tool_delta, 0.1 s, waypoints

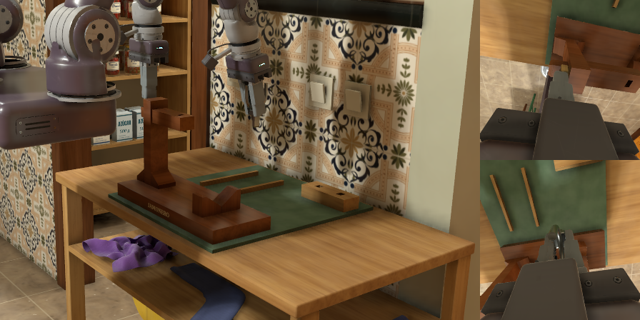R 41 329 1613, 18 97 13, 62 -1 -79, 17. L -202 316 1703, 1 100 -1, 62 -1 -79, 0. Base. Camera 1445, 1 27 96, 100 -3 0

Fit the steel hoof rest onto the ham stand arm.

R415434440501499501490 L500500509501500500501 B500500500
